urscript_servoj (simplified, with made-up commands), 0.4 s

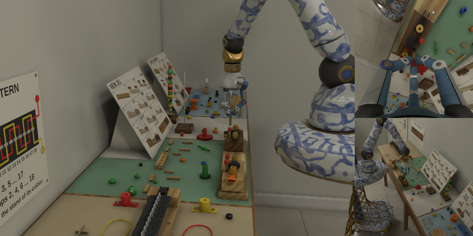R joints -9 26 -46 125 29 40 -57, 372 -187 142, 0 -1 -100, 100 0 0, 7, tips 0 -11 146, 10 5 146, -11 6 146. Torso joints 566. Base. Camera 349 1173 503, 15 -95 -27, -99 -16 -1
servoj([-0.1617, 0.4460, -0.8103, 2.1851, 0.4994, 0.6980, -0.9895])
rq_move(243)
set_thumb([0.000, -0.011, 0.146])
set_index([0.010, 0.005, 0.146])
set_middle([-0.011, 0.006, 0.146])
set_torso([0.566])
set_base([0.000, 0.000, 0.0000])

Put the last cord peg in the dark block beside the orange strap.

servoj([-0.1214, 0.4940, -0.7585, 2.1935, 0.5495, 0.6439, -1.0249])
rq_move(255)
set_thumb([0.000, 0.001, 0.140])
set_index([-0.006, -0.003, 0.136])
set_middle([0.005, -0.002, 0.137])
set_base([0.000, 0.000, 0.0002])
